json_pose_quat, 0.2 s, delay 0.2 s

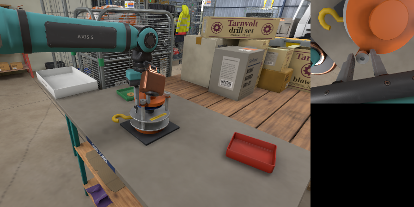R 645 -32 165, 0 0 -100, 95 -32 0, 33. Base. Camera 260 -521 454, 61 66 -43, 74 -67 2
{"arm": {"position": [0.645, -0.032, 0.165], "rotation": [0.000, -0.812, -0.584, -0.001], "gripper": 0.033}, "base": [0.000, 0.000, 0.000]}

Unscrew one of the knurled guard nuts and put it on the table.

{"arm": {"position": [0.646, -0.032, 0.165], "rotation": [0.000, -0.958, -0.288, 0.000], "gripper": 0.012}}
